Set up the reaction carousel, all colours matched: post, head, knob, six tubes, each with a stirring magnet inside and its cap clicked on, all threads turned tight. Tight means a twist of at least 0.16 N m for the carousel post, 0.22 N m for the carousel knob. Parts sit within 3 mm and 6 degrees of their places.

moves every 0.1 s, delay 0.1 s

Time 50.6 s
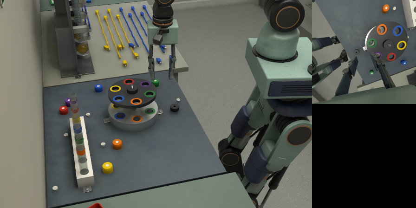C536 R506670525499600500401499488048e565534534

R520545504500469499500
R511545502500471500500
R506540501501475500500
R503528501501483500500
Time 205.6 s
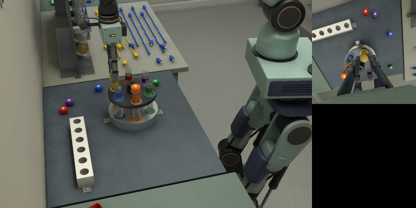C536 R463665524500600500475500597031e539550530

hold
hold
hold
hold
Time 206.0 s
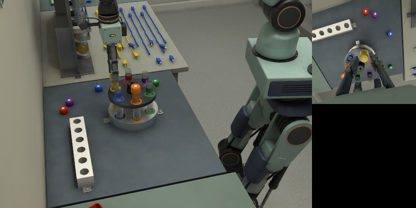C536 R463665524500600500475500597041e539550530

hold
R500493500500500500506
R499487503
R493483513
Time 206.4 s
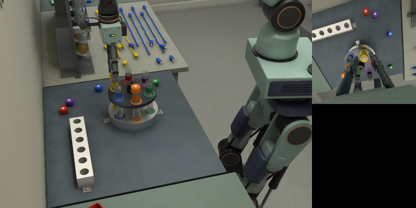C536 R463664524500600500475500597043e540550530

R486485525
R480494536
R476506543
R475515545
